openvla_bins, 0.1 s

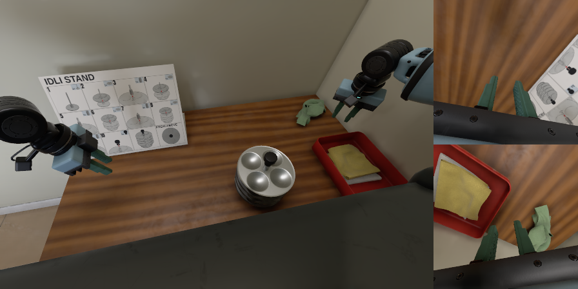R 433 -99 589, 11 51 85, -82 -44 37, 29. L -314 59 482, 24 50 83, -35 -76 55, 29. Base. Camera 566, 0 -60 -80

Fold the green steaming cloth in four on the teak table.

123 126 129 129 124 115 68 128 128 128 128 128 128 67 128 128 128
